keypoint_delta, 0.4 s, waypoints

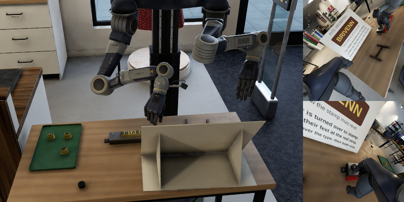R 23 880 1193, 0 100 0, -41 0 -91, 23, tips 15 18 124, 15 69 125, 6 43 74, -10 40 66, -21 39 59. L 401 764 1280, 0 100 0, 43 0 90, 96, tips 15 12 123, 21 -106 124, 4 -106 125, -13 -107 122, -28 -104 102. Base. Camera 927, 0 54 84, 100 1 0

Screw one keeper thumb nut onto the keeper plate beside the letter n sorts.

R513501479501500504498500496t499500500i501504501m500500500r500500500l500500500 L502501498500500501499500501 B500500500
